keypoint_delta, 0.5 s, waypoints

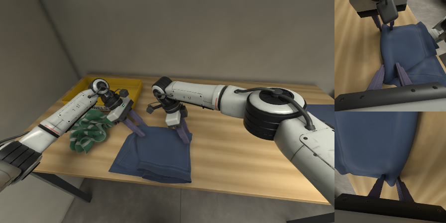R 86 493 339, 39 91 -14, 16 9 98, 41. L -112 493 373, 57 81 -16, -15 -8 -98, 40. Base. Head 6 45. Camera 1315, 0 70 71, 100 0 0

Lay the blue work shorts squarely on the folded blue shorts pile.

R499502492502501513496499478 L498503492503501516497499478 B500500500
